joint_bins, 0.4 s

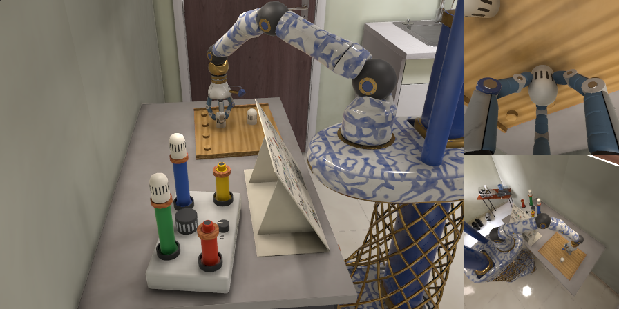R joints 38 62 -16 67 18 53 -90, 467 -426 846, 0 0 -100, 83 55 0, 32, tips 0 -22 146, 21 13 146, -22 13 146. Torso joints 578. Base. Camera 494 1039 1552, -4 -86 -51, -100 6 -3

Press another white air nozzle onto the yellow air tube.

117 99 126 152 124 133 134 31 128 128 128 128 128 128 128 128 128 128 128 128 128
